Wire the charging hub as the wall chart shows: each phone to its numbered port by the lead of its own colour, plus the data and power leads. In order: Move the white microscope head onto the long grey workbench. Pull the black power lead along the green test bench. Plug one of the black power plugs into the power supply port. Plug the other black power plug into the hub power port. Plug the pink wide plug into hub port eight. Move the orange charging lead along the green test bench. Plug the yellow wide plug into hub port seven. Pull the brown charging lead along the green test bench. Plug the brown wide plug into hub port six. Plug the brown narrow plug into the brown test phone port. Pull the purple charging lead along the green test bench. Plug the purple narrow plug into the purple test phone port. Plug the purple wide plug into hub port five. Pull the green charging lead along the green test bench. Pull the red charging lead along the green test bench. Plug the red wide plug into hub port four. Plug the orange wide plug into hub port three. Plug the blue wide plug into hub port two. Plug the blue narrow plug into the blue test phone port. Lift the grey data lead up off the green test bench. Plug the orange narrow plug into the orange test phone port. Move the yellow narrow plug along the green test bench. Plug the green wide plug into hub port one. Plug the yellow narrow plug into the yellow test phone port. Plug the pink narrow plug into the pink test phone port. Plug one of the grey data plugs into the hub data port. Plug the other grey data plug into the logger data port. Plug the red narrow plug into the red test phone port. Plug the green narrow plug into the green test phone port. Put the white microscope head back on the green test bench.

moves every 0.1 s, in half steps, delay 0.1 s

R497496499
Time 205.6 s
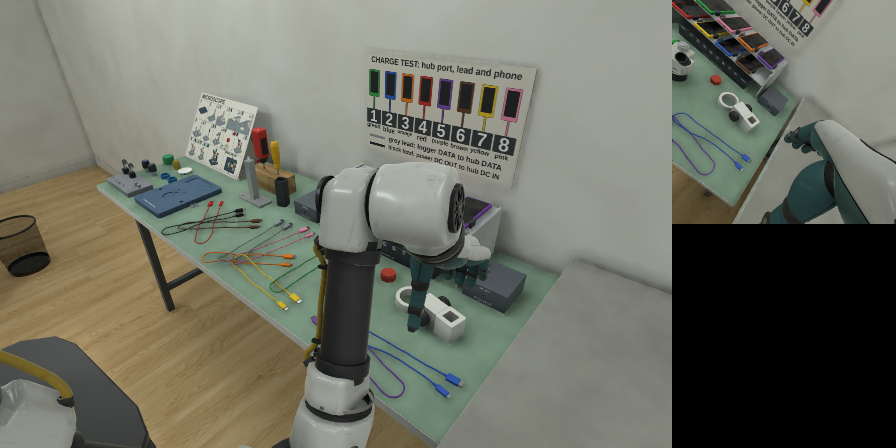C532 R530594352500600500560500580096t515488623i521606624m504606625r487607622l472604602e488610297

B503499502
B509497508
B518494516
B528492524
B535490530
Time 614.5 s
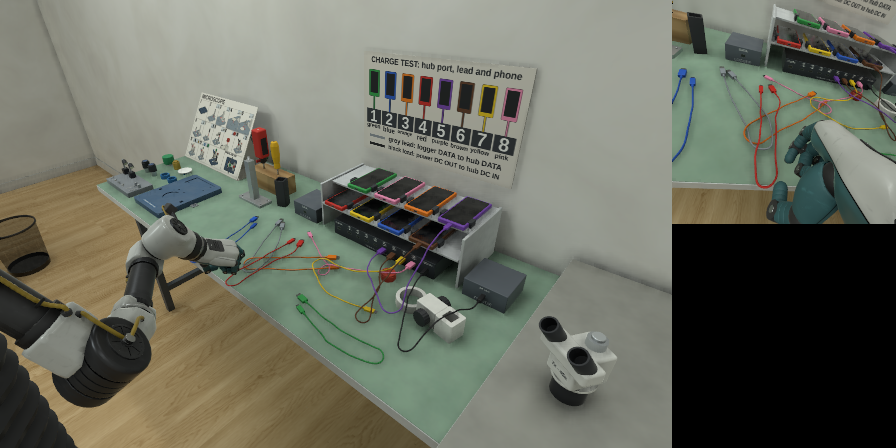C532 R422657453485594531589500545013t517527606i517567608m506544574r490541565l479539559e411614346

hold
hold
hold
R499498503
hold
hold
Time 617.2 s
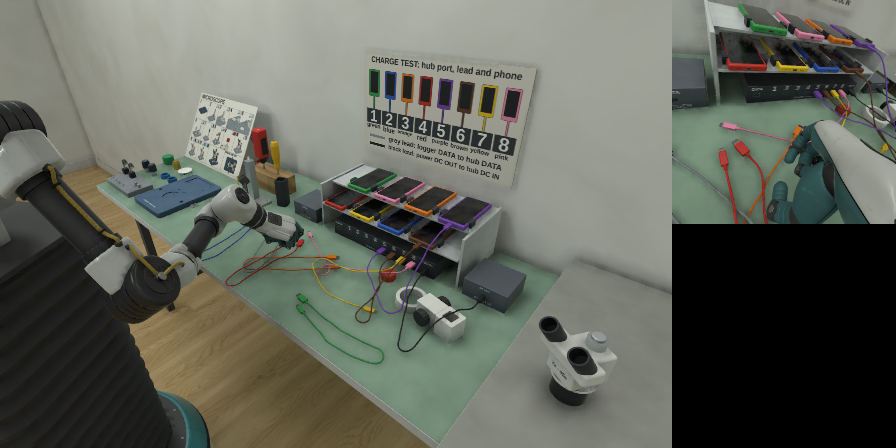C532 R459657482497594534600500509013t517527606i517567608m506544574r490541565l479539559e410614384

B544500468
B541500471
B537501474
B532501478
B527501481
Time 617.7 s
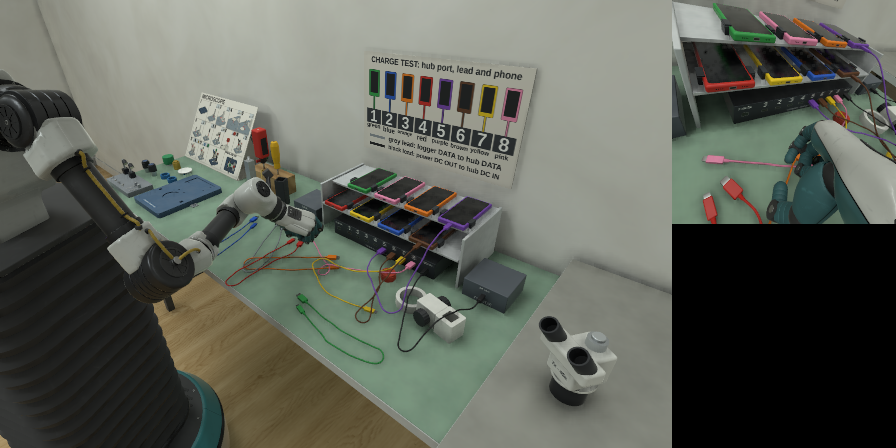C532 R472658488500594534600500498013t517527606i517567608m506544574r490541565l479539559e412614397

B522500484
B516500488
B510500493
hold
hold
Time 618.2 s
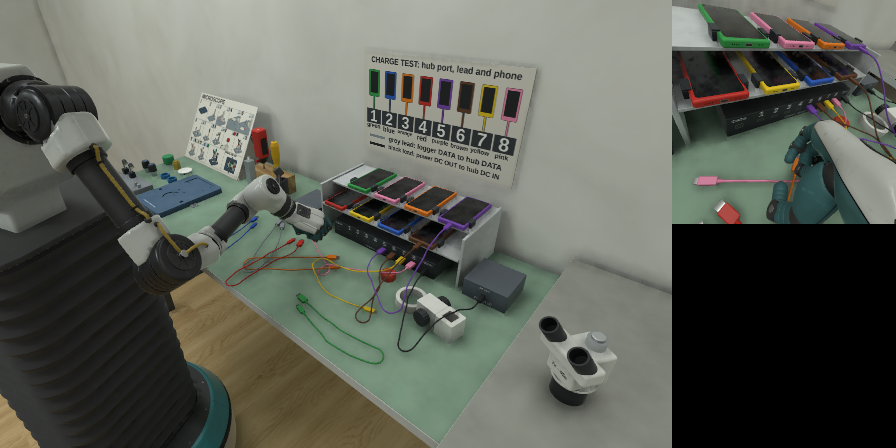C532 R478657490502594534600500494013t517527606i517567608m506544574r490541565l479539559e414614402

hold
hold
hold
R481504503503508501500
R460510505506516498500
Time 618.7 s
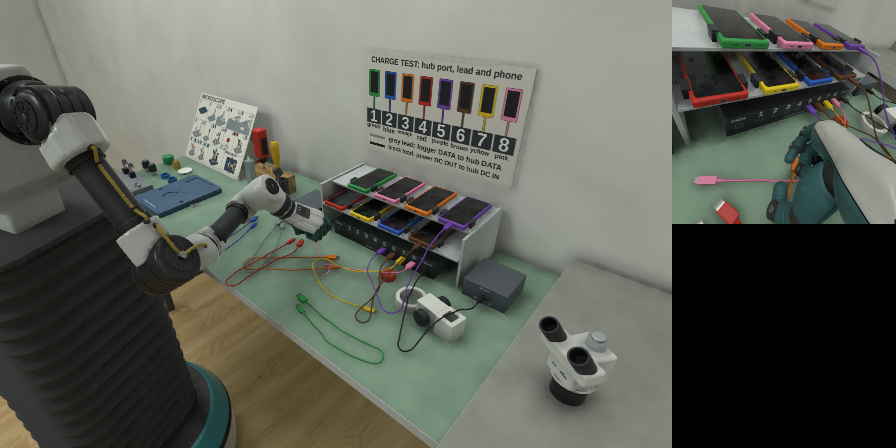C532 R477657489502594534600500493013t517527606i517567608m506544574r490541565l479539559e414614402

R443514509511524498500
R441516513512528497500
R451526513509526496500
R468532509506518498500
R483522504
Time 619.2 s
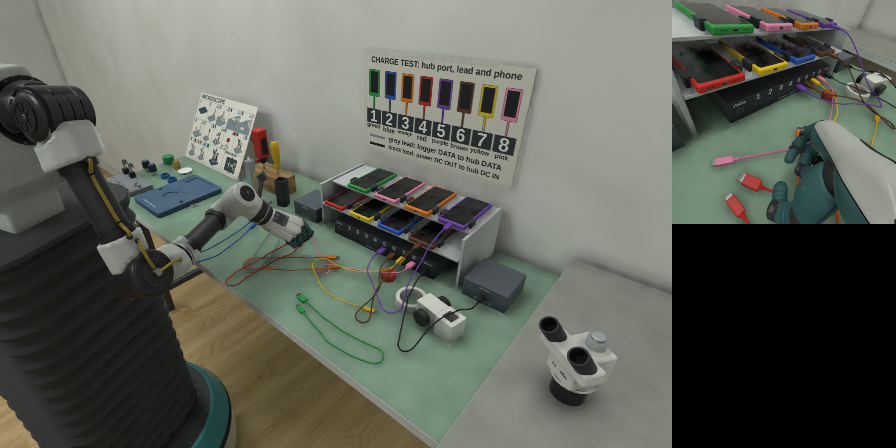C532 R464663492512590541596500472013t517527606i517567608m506544574r490541565l479539559e395625409

R494506502502502499500
hold
hold
R503504515
R507514529
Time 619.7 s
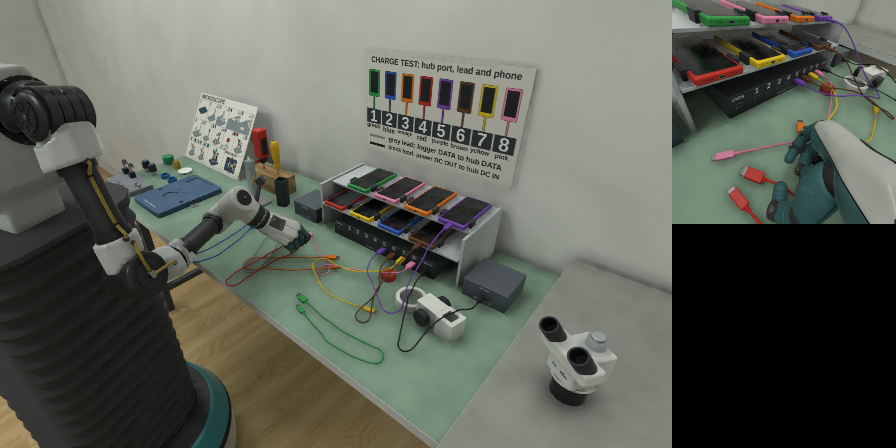C532 R463665492514590542595500470013t517527606i517567608m506544574r490541565l479539559e391627410

R512520536
R511524534
R506526520
R503526508
R504514499501500502500
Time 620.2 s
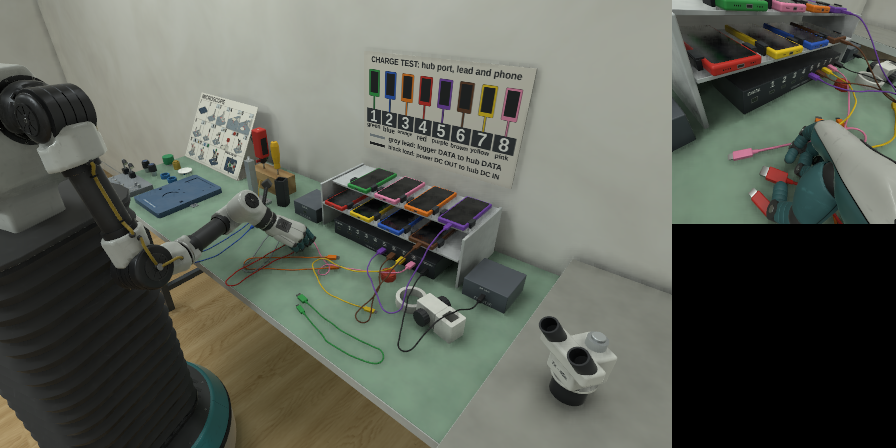C532 R466672500513590541595500470013t517527606i517567608m506544574r490541565l479539559e391629420

R509504496
R511498495
R512498497
R512498497
R512498497
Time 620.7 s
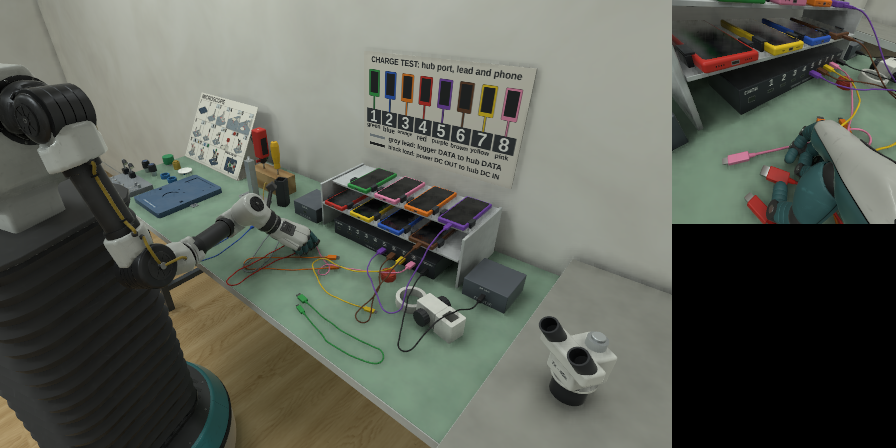C532 R469674499513590542595501470013t518527606i517567608m506544574r490541565l479539559e393628420

R506500498
R498502501
R496504501
hold
R497502499
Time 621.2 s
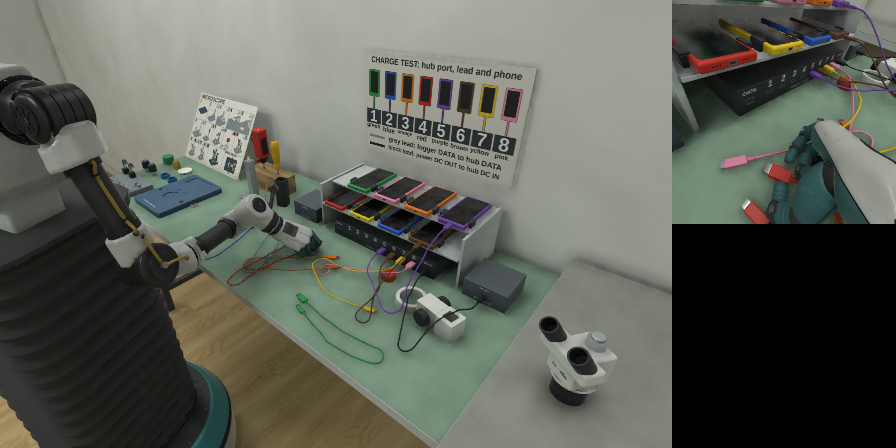C532 R470674499513590542595501470013t518527606i517567608m506544574r490541565l479539559e394628420

Rt500505500i501495500
hold
Ri500495500
Ri500495500
hold
Rt499498500i500500501
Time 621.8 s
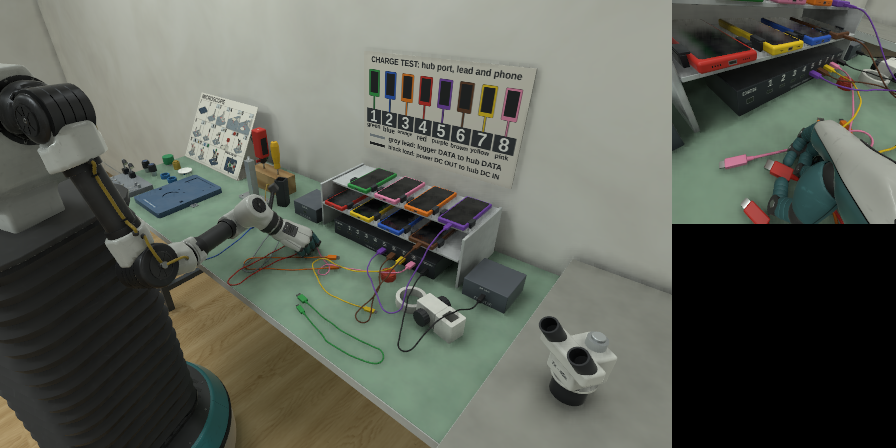C532 R470674499513590542595501470006t518532606i518561607m506544574r490541565l479539559e394628420

Rt500504497i501495497m500500499r500500499l500500499
Rt501512494i502489493m500500497r500500497l500500498
Rt502517492i503485491l501500497
R497492499m500500497r500500497
R497482499t501517491i503483491m500500497r500500497l501501497
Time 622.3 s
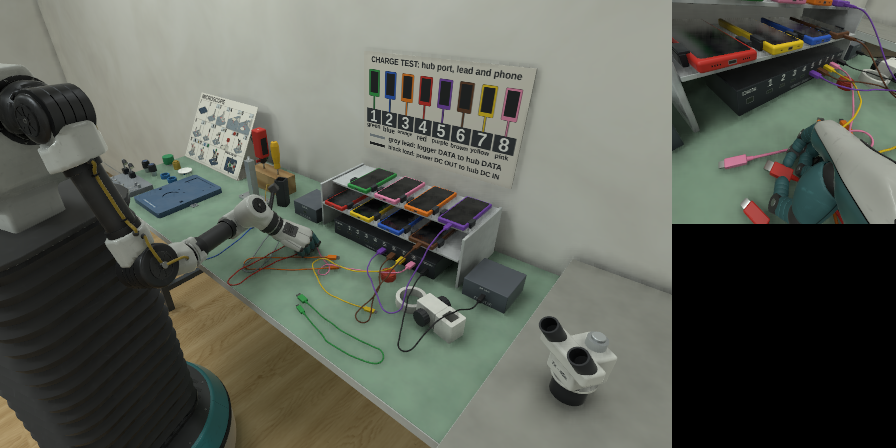C532 R470675499513590542595501470004t518533606i518560607m506544572r490541563l479539557e394628420

R497464499t501516492i503484492m500500497
R498452497t501511495i502488494m500500497r499500497l500500498
R498448497t500507496i500492495m500500497l500500498
R498454497t501507496m500500497r500501497l500500498
R497472499m500500497l500501498
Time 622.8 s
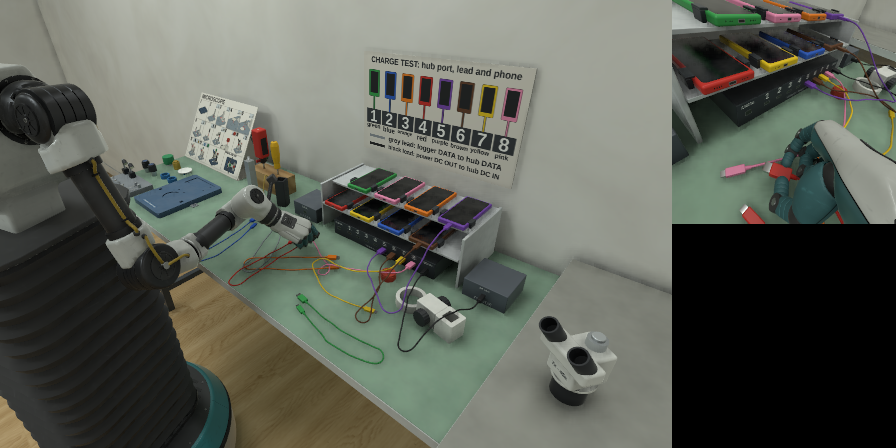C532 R470666498513590542595501470004t518533606i519559608m506544567r490540559l479539554e396627417

Rm500500497r500501498
R498496501
Rm500501499r499501499l500501499
R500494500
R503472498499502498500
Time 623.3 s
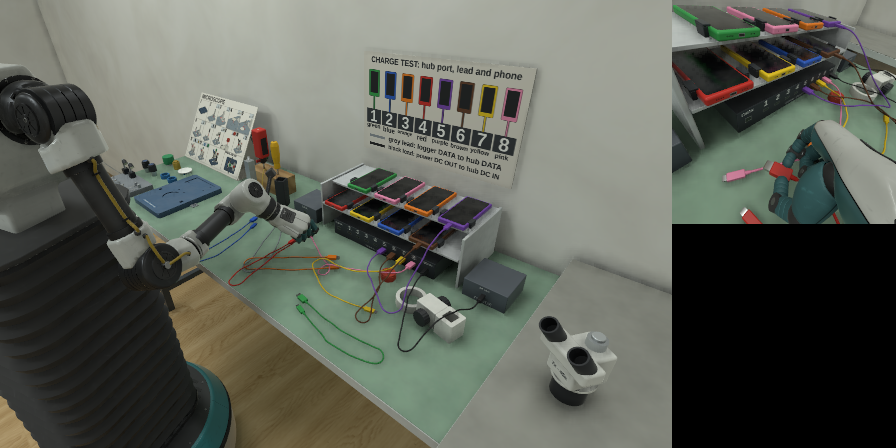C532 R470662498513590542595501470004t518533606i518560608m506544563r490542556l478541551e397626416

R513448494499504498500
R536436486500510500500
R560442475500518500500
R576460466500522500500
R584480461498524501500
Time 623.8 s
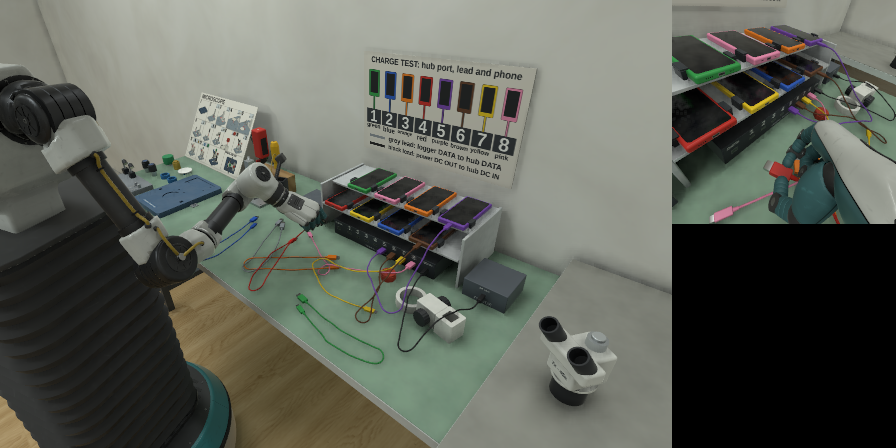C532 R480650493517590540592500460004t519533606i518560608m506545563r490542556l478541551e407622414

R590490459498526501500
R589500460499528498500t500508496i502490495r500501500
R583516462499526498500t500510495i502489494
R578536465499522498500t501512494i503487493
R565558478500518500500t501514493i503486491
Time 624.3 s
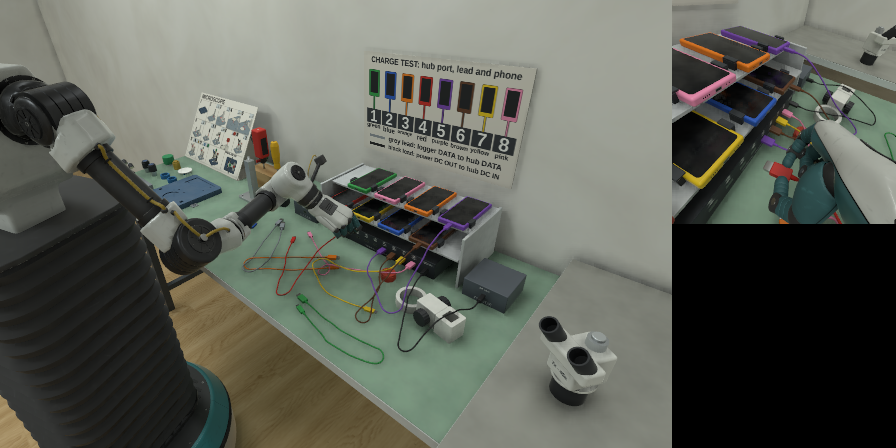C532 R504652482526590535580500440004t518533606i518560608m506545563r490543556l478541551e421613416

R549574491500514500500t501516492i502484490
R532570505t502517490i501483488
R519554514l500501500
R508530512
R499510506501500497500
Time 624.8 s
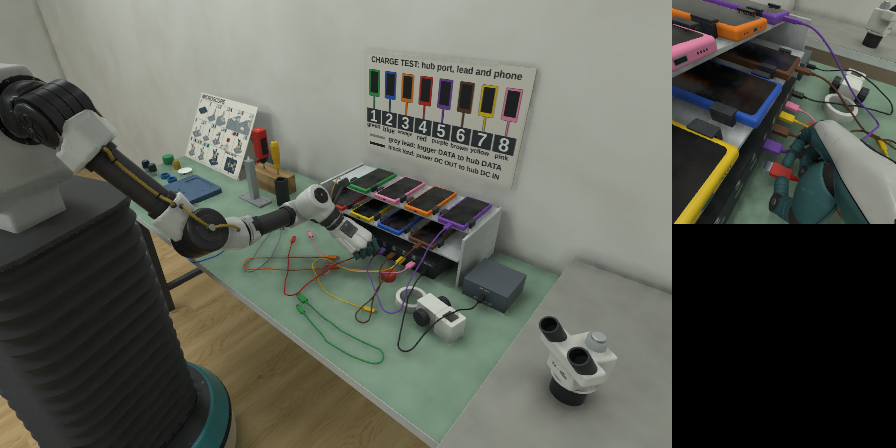C532 R516669482528590532575501434004t518533606i518559608m506545563r490543556l478542551e421615430

Rt501517490i504483490
Rt501515492i503485491r500500499
Rt500511495i502489494m500501499r500501499l500500499
R498496501t500509496i502490495
R502494503496492498500
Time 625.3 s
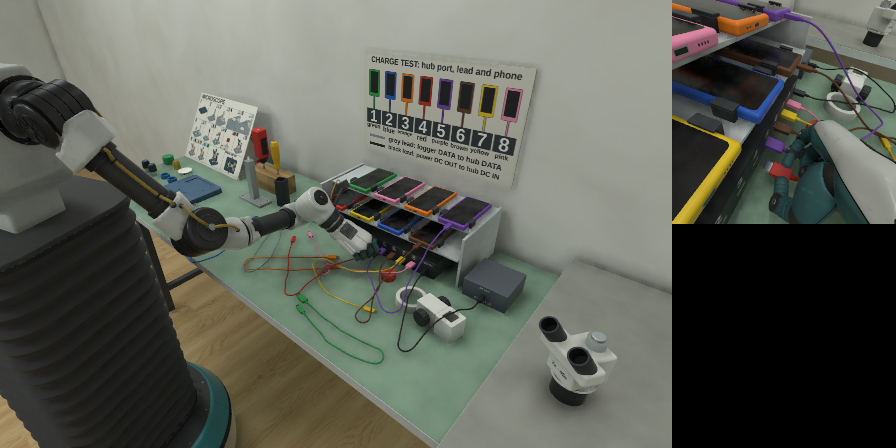C532 R516669482529590533575500433004t518533607i518559608m506545562r490544555l478542550e420615432

R504494507492486496500l501500500
R506496508495488496500
R507496510
R507496510t501510495i502489494m500499501r500499500
R506498508t501512494i502488493l500500501
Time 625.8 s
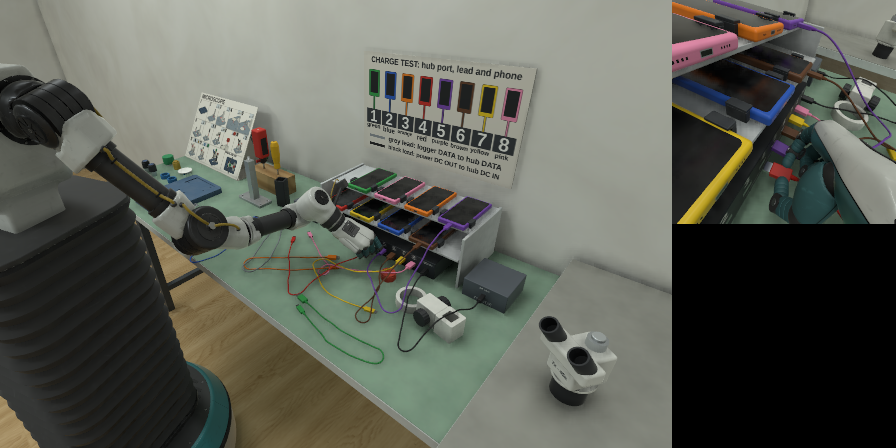C532 R517668484529590532579496439005t518533607i518559608m506546562r490544555l478542550e421615433

R504498507499502498500t501514493i502486492
R503498505498504497500t502516492i503484491
Rt502517491i501483489
R500496507t504518490i499482488
Ri501481487
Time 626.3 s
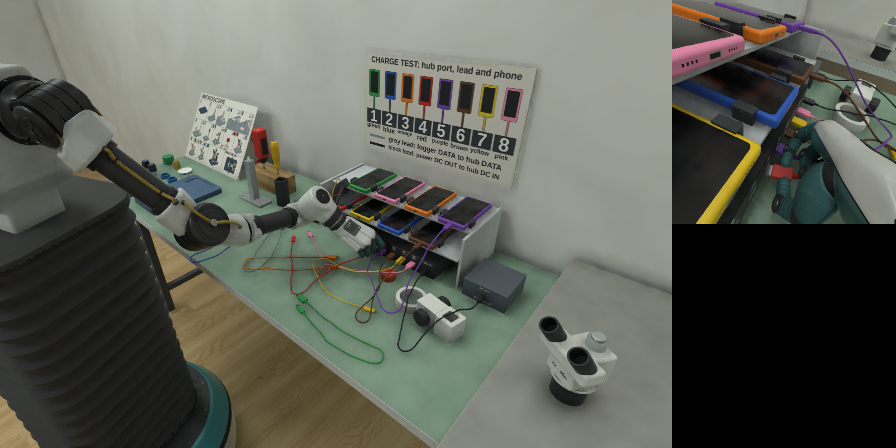C532 R518669485531590530578494438003t515534606i520559609m506545563r490543556l478542551e421615436

hold
Rt506519489i504481487
hold
hold
hold
